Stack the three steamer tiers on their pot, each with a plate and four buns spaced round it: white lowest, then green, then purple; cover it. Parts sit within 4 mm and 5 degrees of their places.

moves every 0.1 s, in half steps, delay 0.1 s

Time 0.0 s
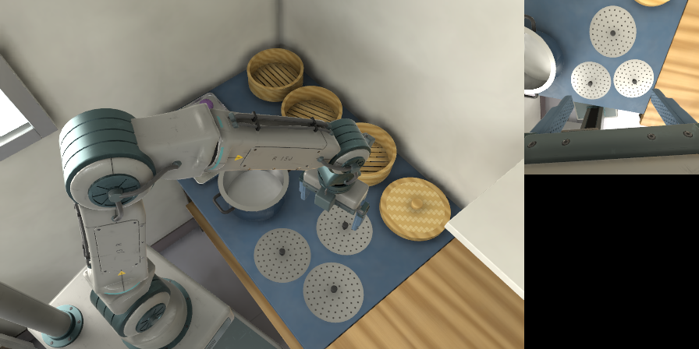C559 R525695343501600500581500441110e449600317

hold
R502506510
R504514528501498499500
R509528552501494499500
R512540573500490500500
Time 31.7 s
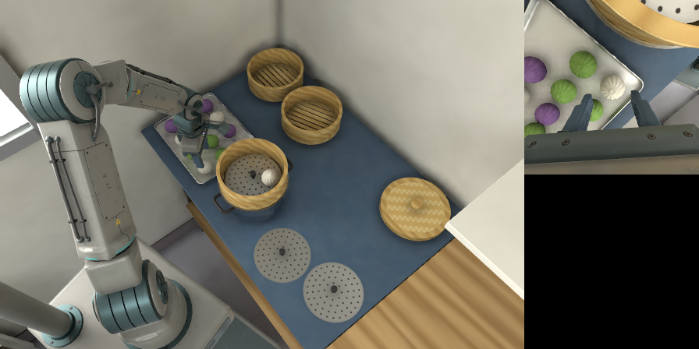C559 R445744411501600500485500401053e417619361

hold
R500500500
R500500500
R499506499
R499518499
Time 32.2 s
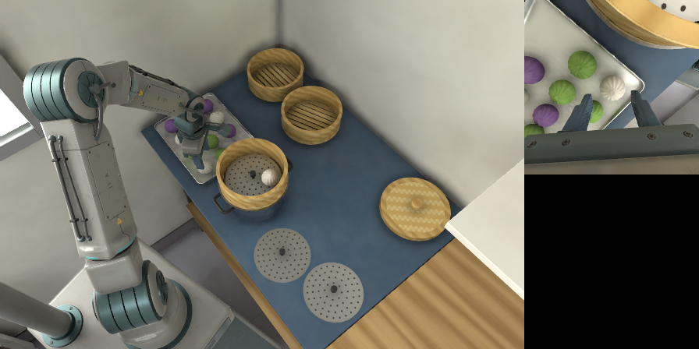C559 R445745411500600500485501401053e417619361

R499534499
R499546499
R499546499
R500536500
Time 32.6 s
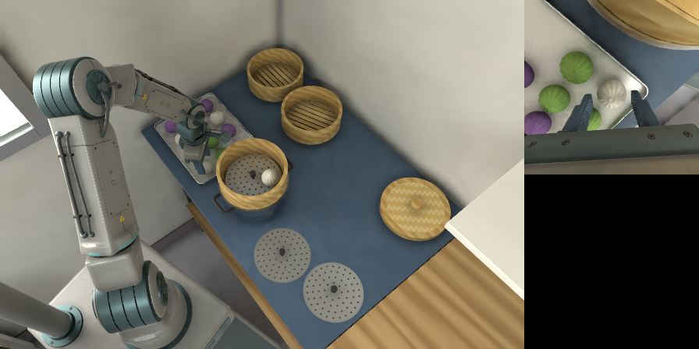C559 R445753411500600500485500401053e418623365

R500522500500500500493
R500512500
hold
hold
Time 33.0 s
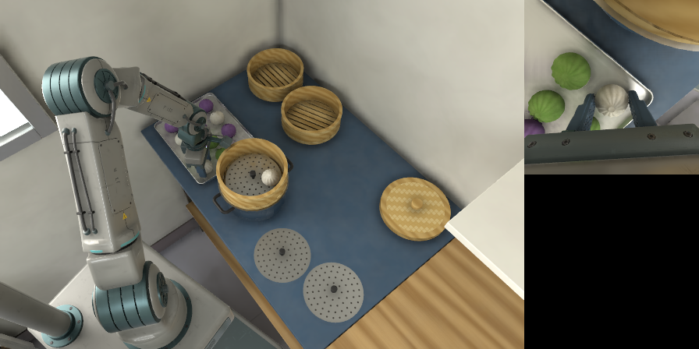C559 R445757411500600500485500401046e419626369

R500500500500500500496
hold
R500500500500500500493
hold
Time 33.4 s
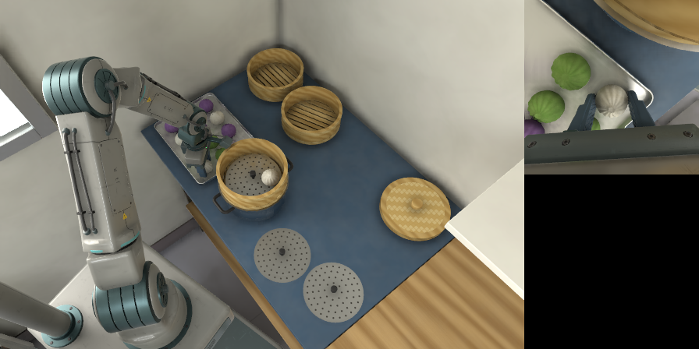C559 R445757411500600500485500401043e419626369

hold
hold
hold
R500482500
R501462499
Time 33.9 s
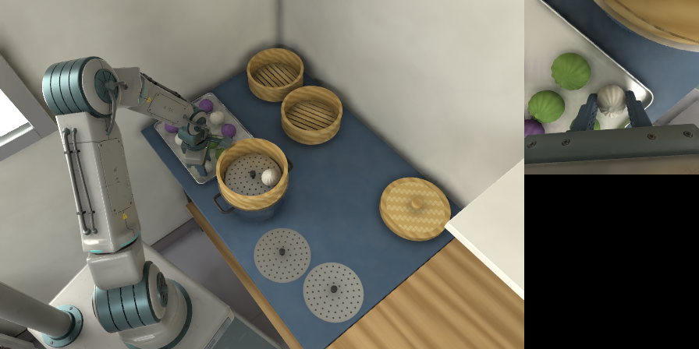C559 R445757411500600500485500401039e419626369

R504434496
R507414493
R514400488
R520396483
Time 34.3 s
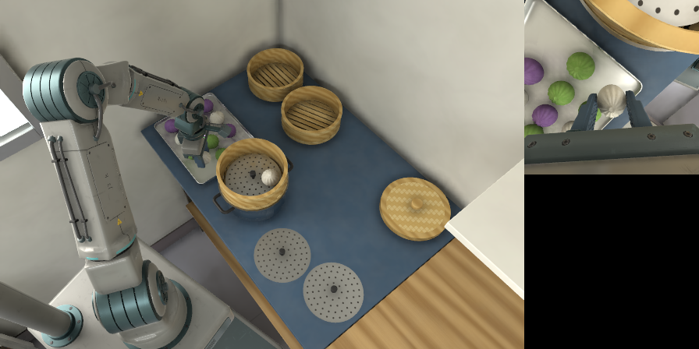C559 R446742410500600500485500401039e418619360

R531400474
R541406467
R553420456
R563436449
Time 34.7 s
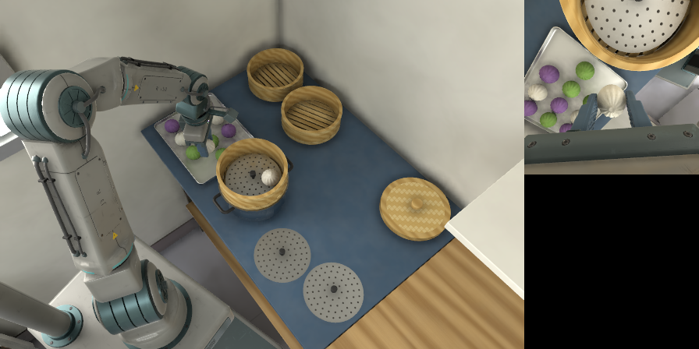C559 R453720404500600501485501401039e420608345

R570466442
R569492442
R551512459
R529520477
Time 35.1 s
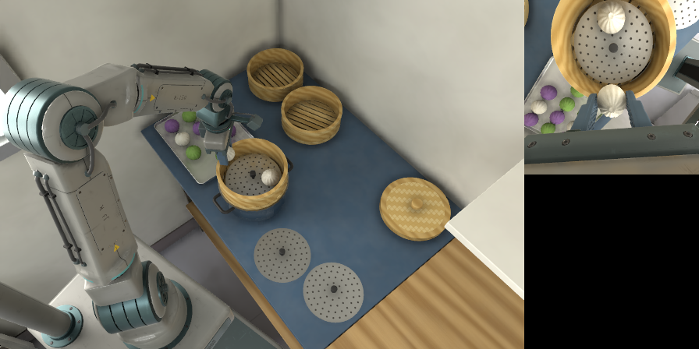C559 R468714392500600500485501401039e427603334

R511514491
hold
R500500500
hold
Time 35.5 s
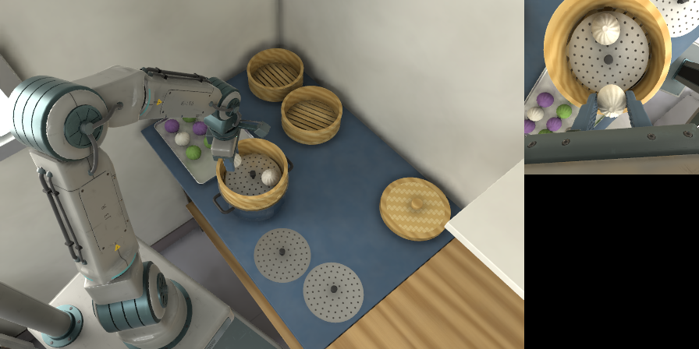C559 R470717390501600500485500401039e428603335

hold
hold
R500520500e494508516
R500540500e494514533
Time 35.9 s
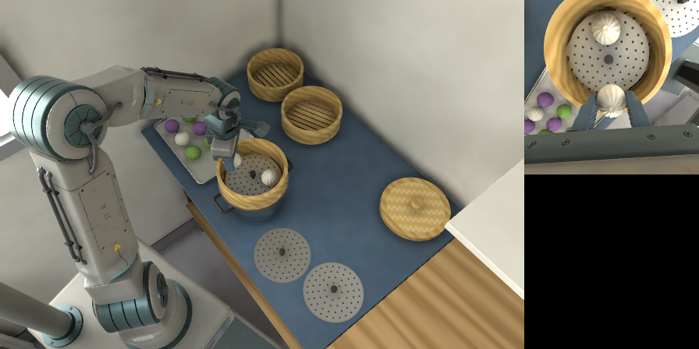C559 R470717390501600500485500401039e428603336

R500560500
R501568499
R501558499
R501538501
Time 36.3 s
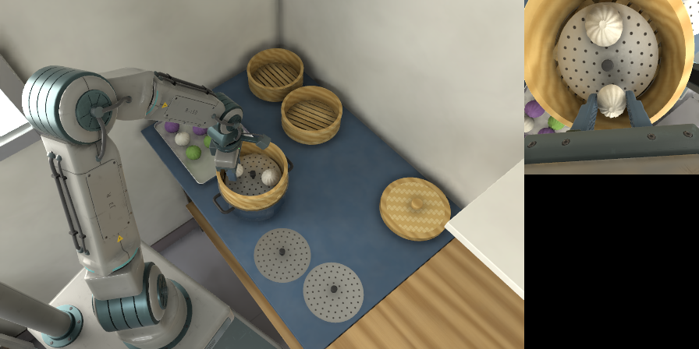C559 R470730390500600500485500401039e428607345

R500520500
R501508499501498499515
hold
R499500499500500500500
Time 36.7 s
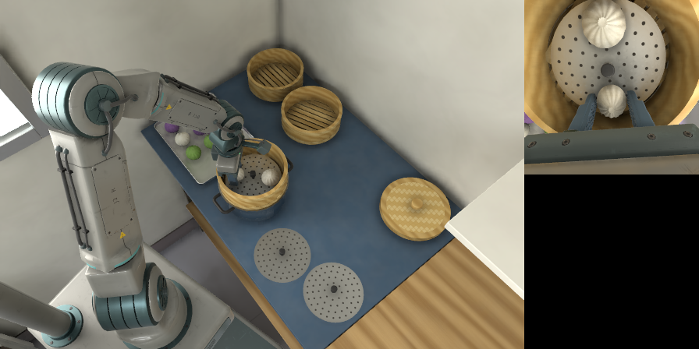C559 R470734390501600501486501401054e430610349

hold
hold
hold
R500480500
R500458500
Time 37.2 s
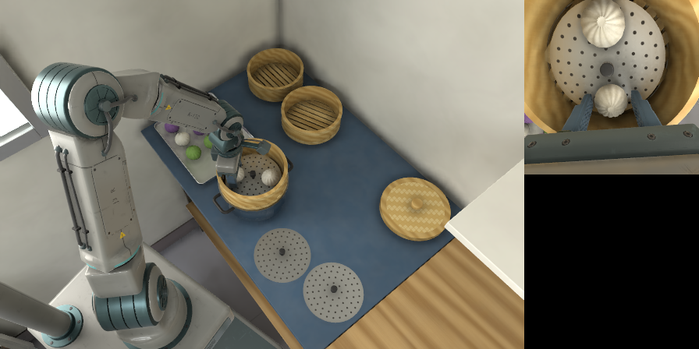C559 R470734390501600500486500401054e429610348

R499432501
R497412506
R496404516
R491408527
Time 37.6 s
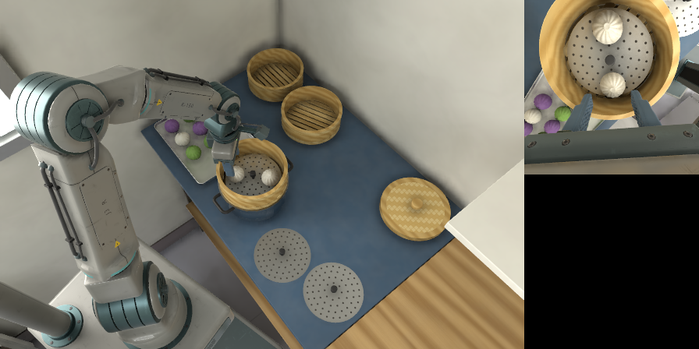C559 R470718391501600501486501401054e428605339

R484430553
R478458577
R473494592
R475522593
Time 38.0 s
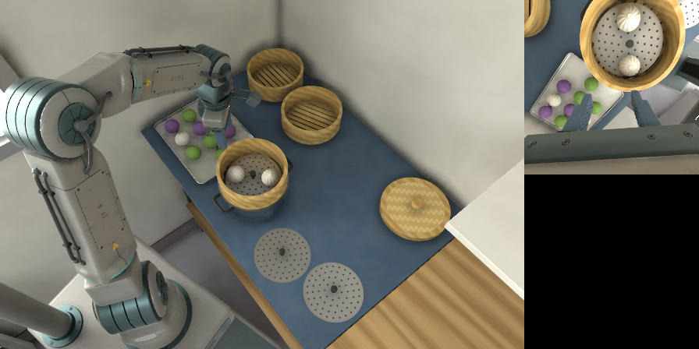C559 R466705404501600500486500401054e426604336

R476542589501498501500
R476554586
R477562582e484556580
R478566577
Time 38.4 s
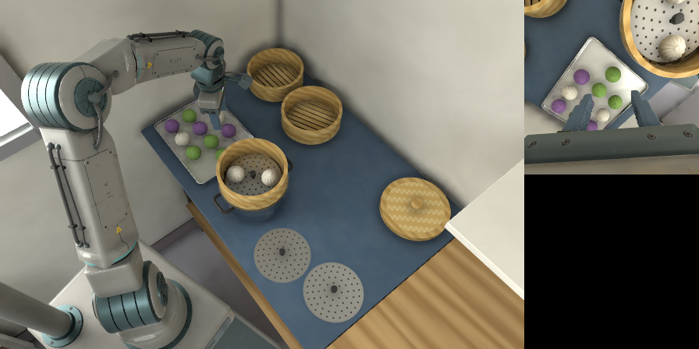C559 R461714423501600500487500401054e423613353

R478568575
R481568575
R481568575
R479568573
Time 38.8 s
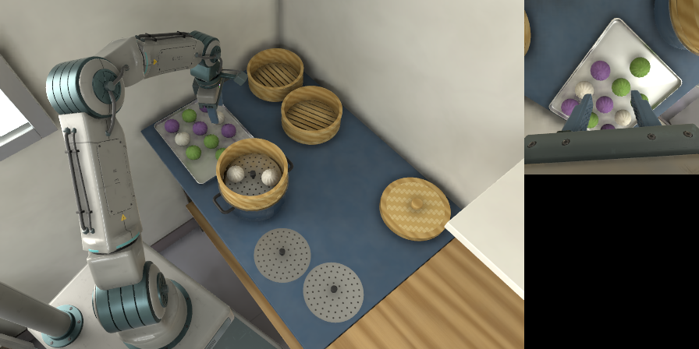C559 R456729439501600500487500401054e421626369

R481562569
R483556563
R488542549
R491528530
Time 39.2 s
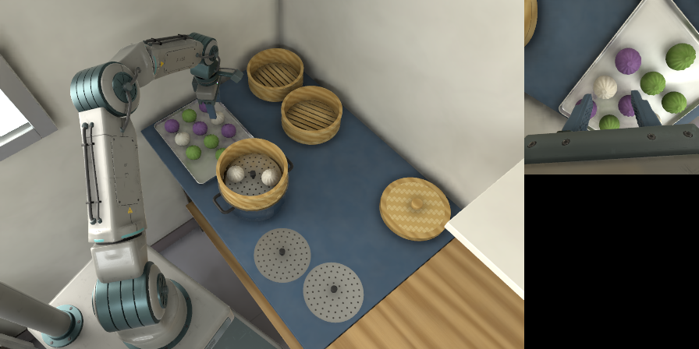C559 R452742454501600500487500401054e421641381

R495512514
hold
hold
hold
hold
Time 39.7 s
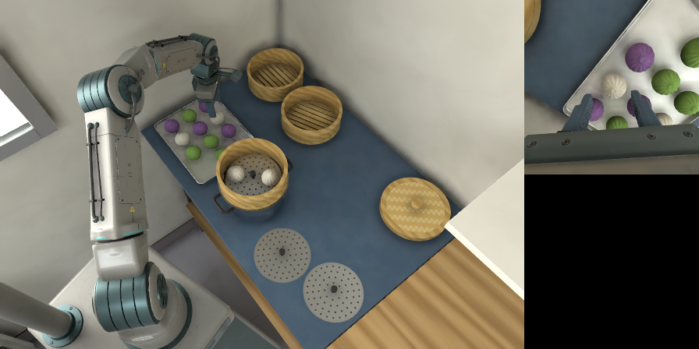C559 R451744457501600501487501401054e421646384

R500512497
R501526496
R501542496
R503550497
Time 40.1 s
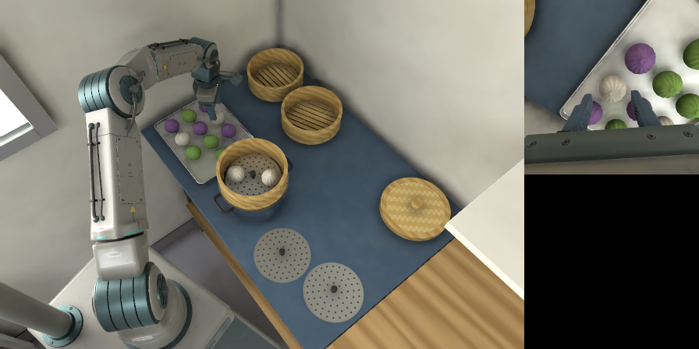C559 R451748456501600501487501401054e421647384

R501542499
R501528499500500500493
R500514500
R500506500
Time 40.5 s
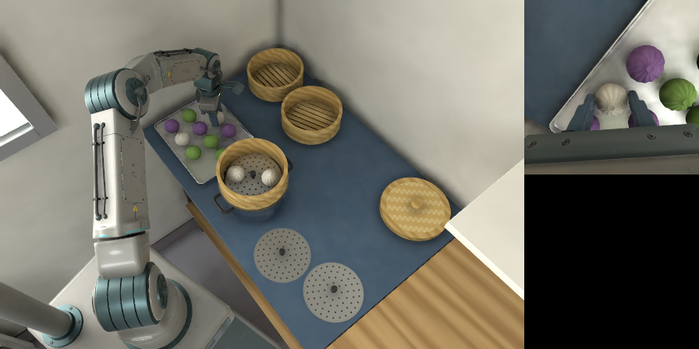C559 R451756456501600501487501401047e422651386

R500502500
R501502499500500500496
hold
R500500500500500500493
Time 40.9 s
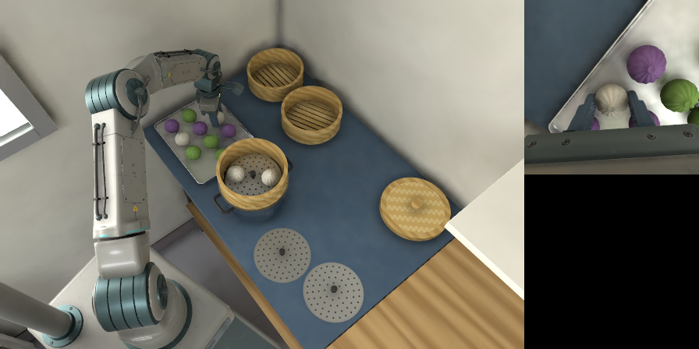C559 R451757456501600501487501401044e422652387

hold
hold
hold
hold
R501486499500496500500
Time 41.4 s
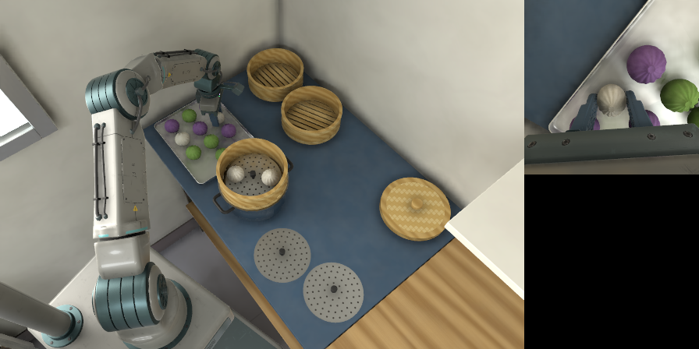C559 R451757456501600501487501401039e422652387

R501470499500490500500
R501456496500480500500
R504450493500470500500
R508442488500464500500
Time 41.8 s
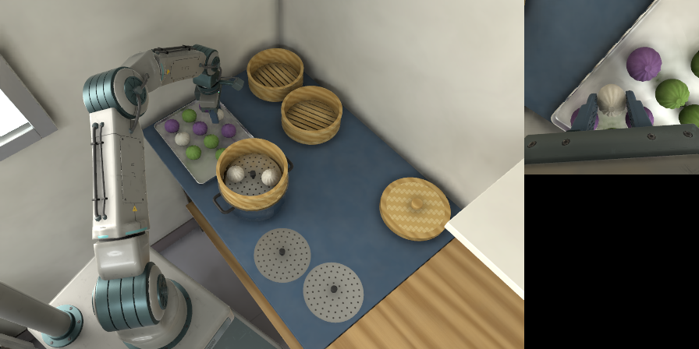C559 R451751455501600501495501400039e422648385

R511438483500464500500
R512436475500464500500
R514440470497464500500
R520444464497464500500e508454467
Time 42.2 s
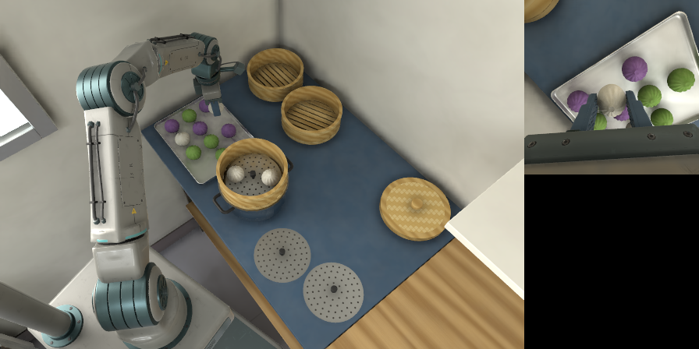C559 R453738452501600501521501402039e425638379

R524450459500464500500e511454464
R526456453500464500500
R529460451500464500500
R530466449500464500500
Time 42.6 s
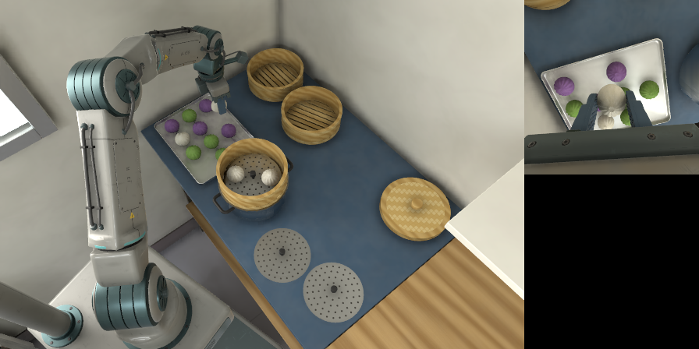C559 R458727443501600501547500412039e427628371

R531470445500464500500
R533476443497464500500
R533478443497464500500
R534482442500464500500
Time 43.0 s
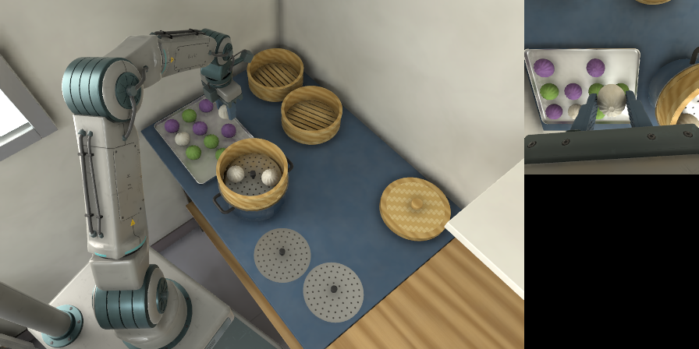C559 R465721431501600501569500428039e432619362

R533484440500464500500
R534488439500464500500
R534492442500464500500
R534492442500464500500
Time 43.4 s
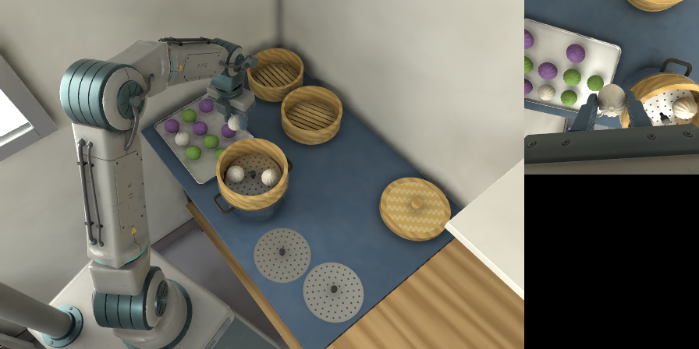C559 R472718419501600501586500449039e437613352

R534494442497464500500
R530496446497464500500
R526498453500466500500
R522498461500476500500
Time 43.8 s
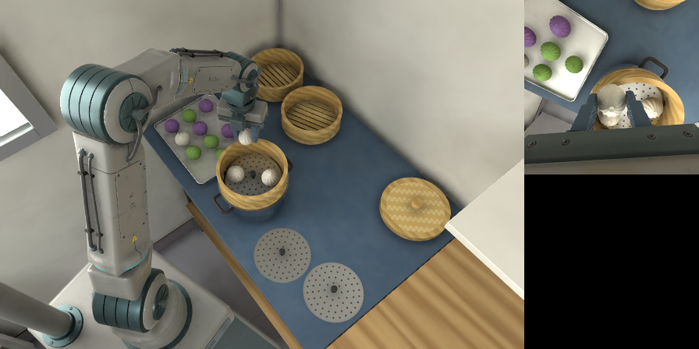C559 R479717406500600500597500475039e441609345

R517500469500488500500
R509500484
R503500494499498499500
hold
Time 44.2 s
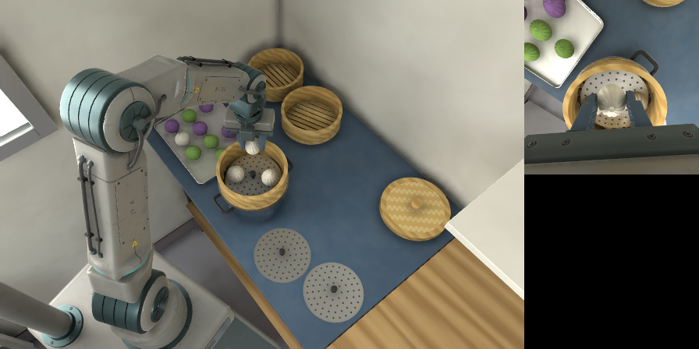C559 R483716400500600501599500486039e443607340

R500500503500500500500
hold
R500502500
R501518499
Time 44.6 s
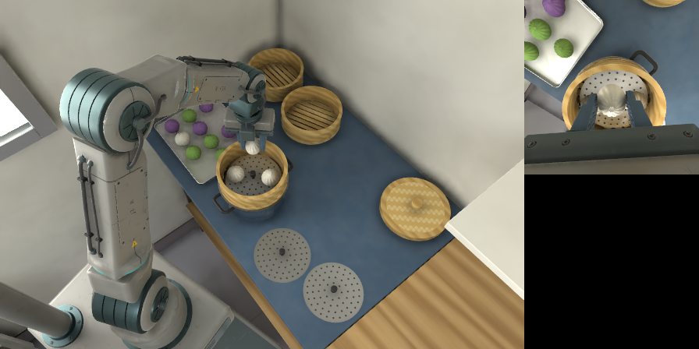C559 R483716400501600500599499487039e443607341

R501540499
R501560499
R501568501e510524539
R500556500e509522535
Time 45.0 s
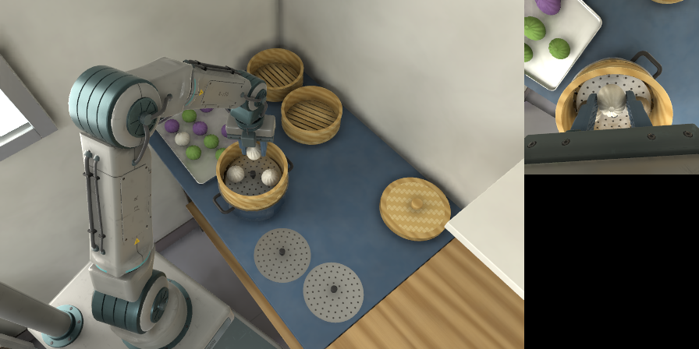C559 R483724400501600500599499487039e445609345

R500538500e507514522
R501518499
R500508500500500500515
hold
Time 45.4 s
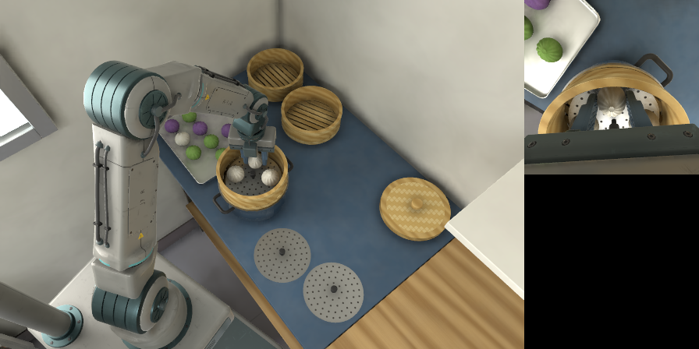C559 R484733400501600500599499487039e446613350

hold
hold
hold
hold
R500482500
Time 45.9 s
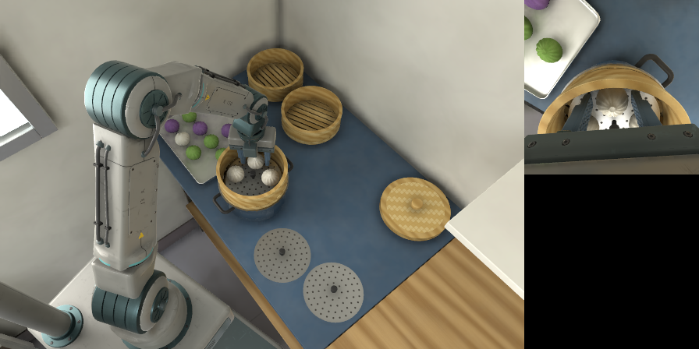C559 R483734400501600500599499487054e446613350

R500458500
R499430499501500501500
R496412502
R488404508
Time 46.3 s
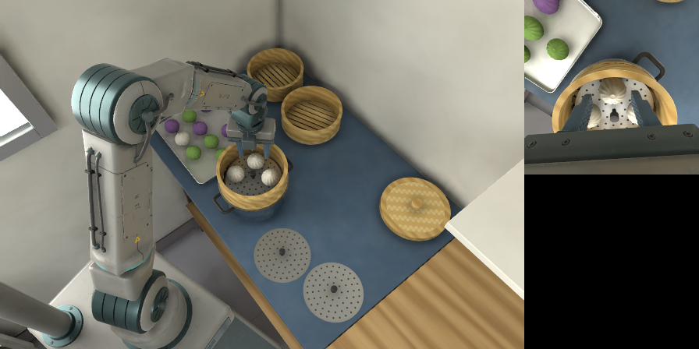C559 R483723400500600501599500487054e444610346

R474408517
R452432532
R431462546
R419496553
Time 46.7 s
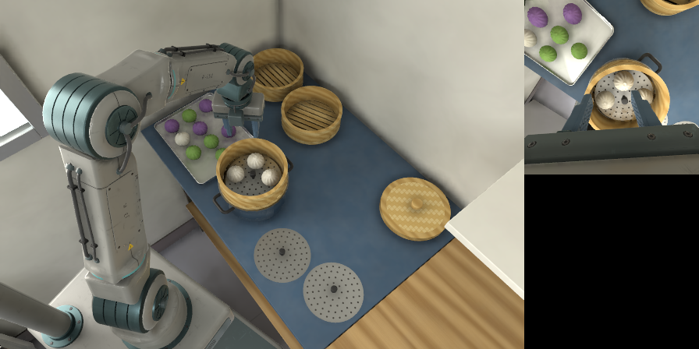C559 R476706405500600501599500487054e439605337

R417522552
R422540550
R423550549
R426556549
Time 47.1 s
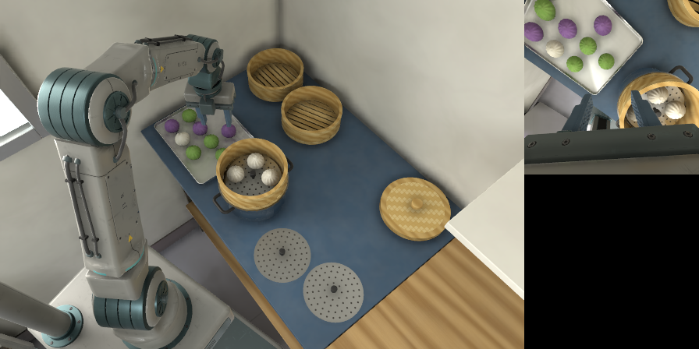C559 R458711416500600501599500487054e435607343

R427560547500500500500e470530554
R431560546
R430560544
R430560544
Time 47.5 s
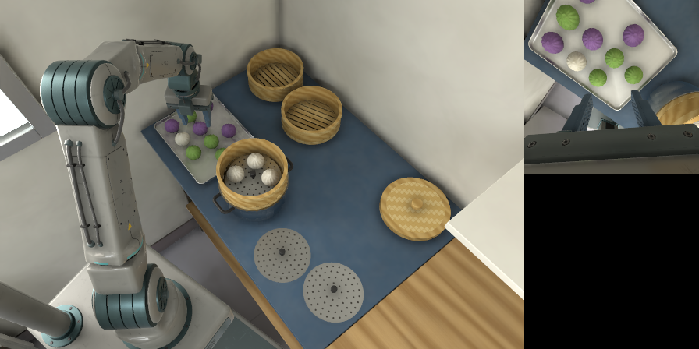C559 R442724426500600500599500487054e429613355

R434562543
R442564539
R453564530
R470552518
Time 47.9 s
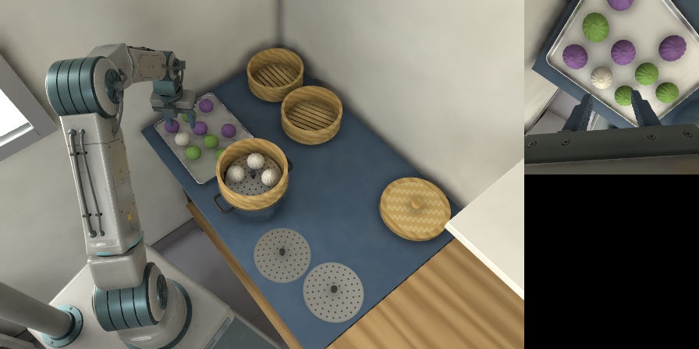C559 R429738435500600500599500487054e423623366

R488538508
R497518503
R500506500
hold
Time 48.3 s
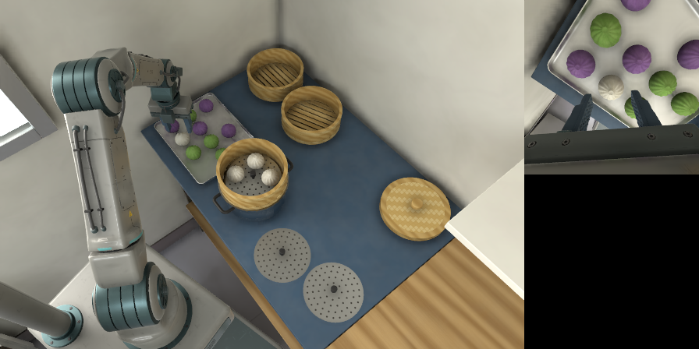C559 R426744437500600501599500487054e421628371

hold
R501512499
R500526497
R498542496
R499548499
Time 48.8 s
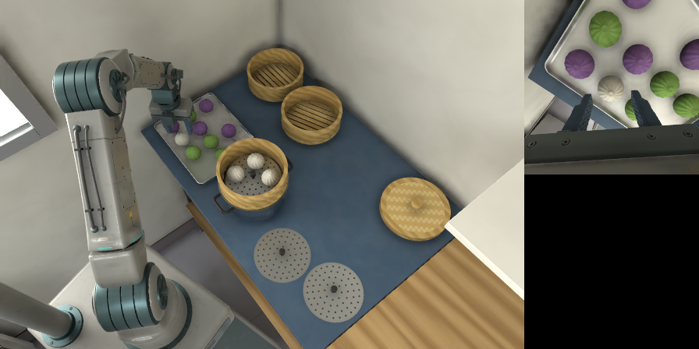C559 R426747437500600501599500487054e421629372

R499542499
R500528500501500499493
R501516499
R500506500500500500500
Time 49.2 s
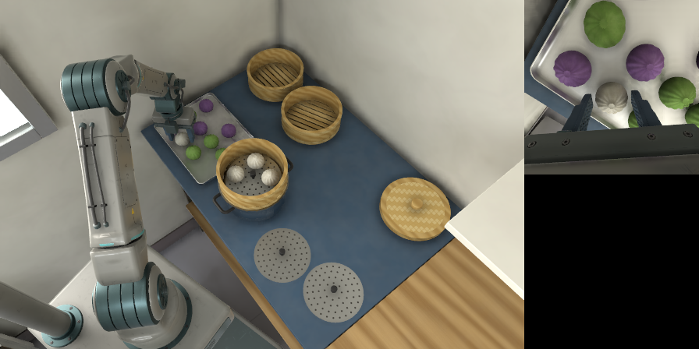C559 R425756437500600501599500487050e421634376

R500502500
hold
R500500500500500500495
hold
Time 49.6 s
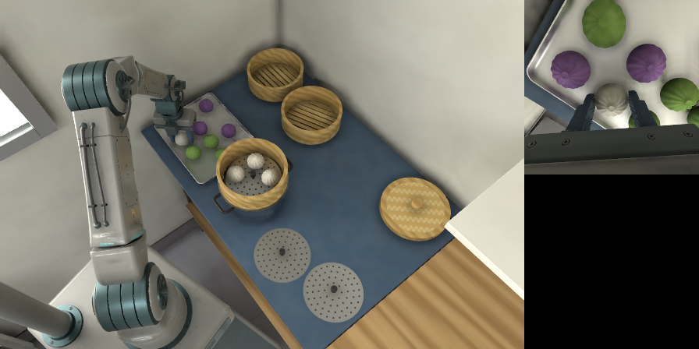C559 R425757437500600501599500487047e421635376

R500500500500500500494
hold
hold
hold
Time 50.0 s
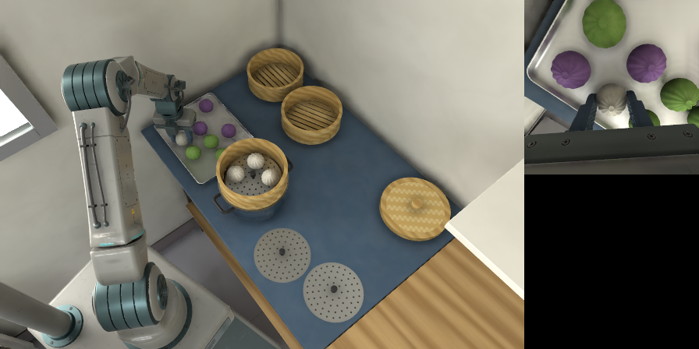C559 R425757437500600501599500487040e421635376

hold
R501482499
R504462496
R509434490
R516416479
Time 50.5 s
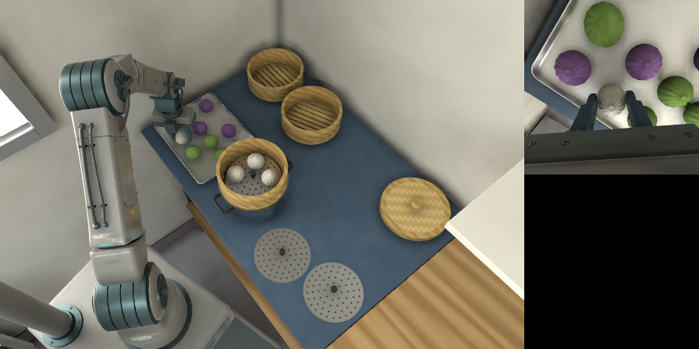C559 R426753436500600501599500487039e421632374

R528406469
R539406457
R547414448
R554426441e517448431
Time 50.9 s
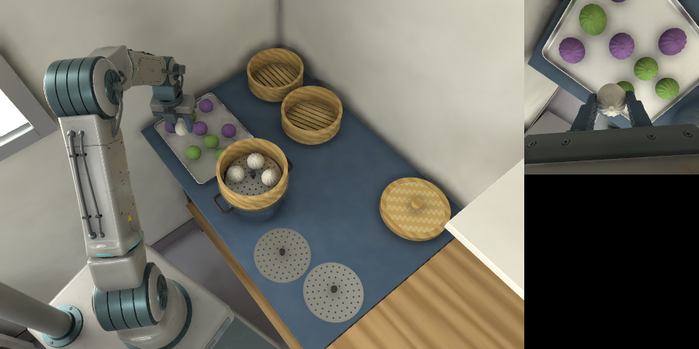C559 R431734430501600501599500487039e424619362

R561440433
R566452428
R573464423
R573476420
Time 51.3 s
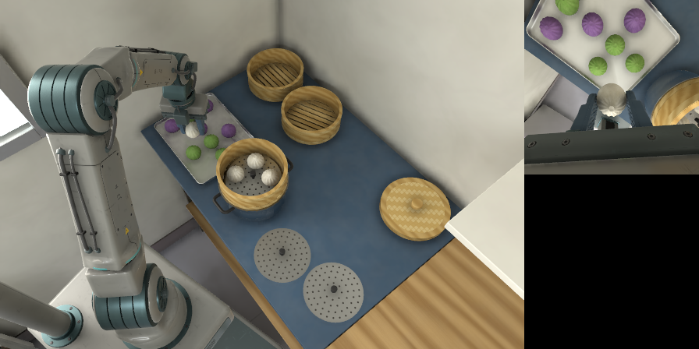C559 R444720416501600501599500487039e429609347

R573486420
R576492420
R577496419
R574498419
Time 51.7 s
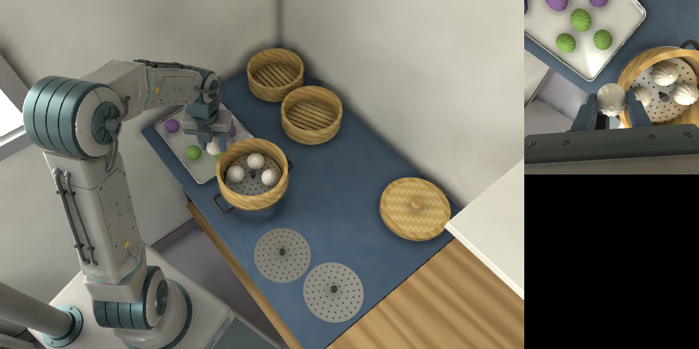C559 R461717398501600501599500487039e434603335

R570498423
R565498429
R550500445
R532500465
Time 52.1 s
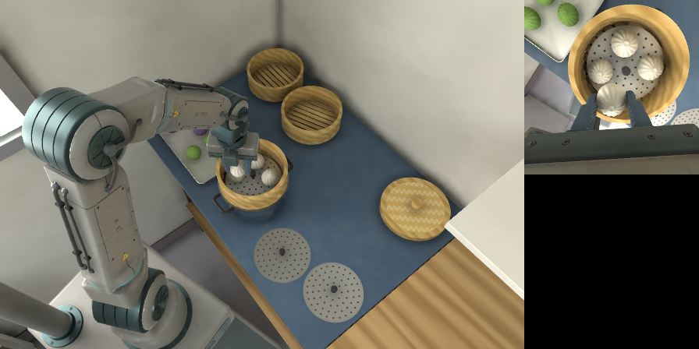C559 R476716382501600501599500487039e438601326

R516500485
hold
R500500500
hold
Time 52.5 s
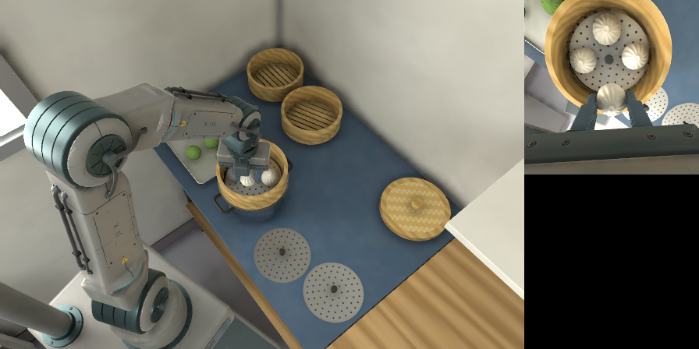C559 R480717377501600501599499487039e439600324

R500502500
R500518500
R500540500
R500558500
R500568500
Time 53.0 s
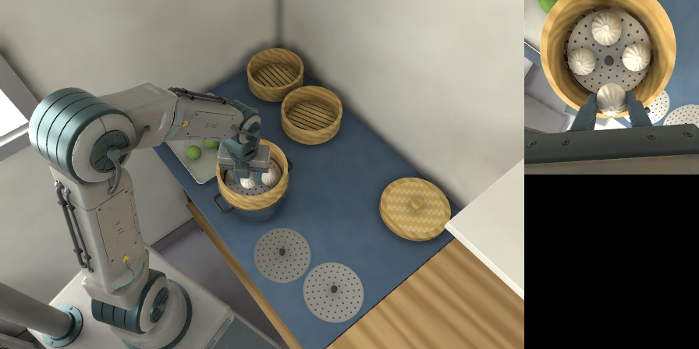C559 R480721377501600501599499487039e440601327

R500556500
R499538499
R499520499
R500508500500500500515
